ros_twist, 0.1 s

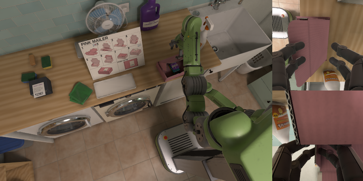R 585 -105 1010, 100 -5 -3, 5 100 3, 0, tips 18 -10 144, 18 3 144, -18 7 144, -18 -6 145. L 599 36 1148, 7 1 -100, 100 5 7, 55, tips 19 36 146, 18 -35 147, -18 -35 146, -18 35 146. Base. Camera 114 508 2021, 34 -14 -93, -33 -94 2

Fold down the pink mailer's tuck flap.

right_twist: {linear: {x: 0.000, y: 0.000, z: 0.000}, angular: {x: 0.00, y: 0.00, z: 0.00}}
right_gripper: {position: 0.000}
right_thumb: {thumb_x: 0.000, thumb_y: 0.000, thumb_z: 0.000}
right_index: {index_x: 0.000, index_y: 0.000, index_z: 0.000}
right_middle: {middle_x: 0.000, middle_y: 0.000, middle_z: 0.000}
right_ring: {ring_x: 0.000, ring_y: 0.000, ring_z: 0.000}
left_twist: {linear: {x: 0.001, y: -0.062, z: -0.013}, angular: {x: 0.00, y: 0.00, z: 0.00}}
left_gripper: {position: 0.055}
left_thumb: {thumb_x: 0.000, thumb_y: 0.000, thumb_z: 0.000}
left_index: {index_x: 0.000, index_y: 0.000, index_z: 0.000}
left_middle: {middle_x: 0.000, middle_y: 0.000, middle_z: 0.000}
left_ring: {ring_x: 0.000, ring_y: 0.000, ring_z: 0.000}
cmd_vel: {linear: {x: 0.000, y: 0.000}, angular: {z: 0.00}}
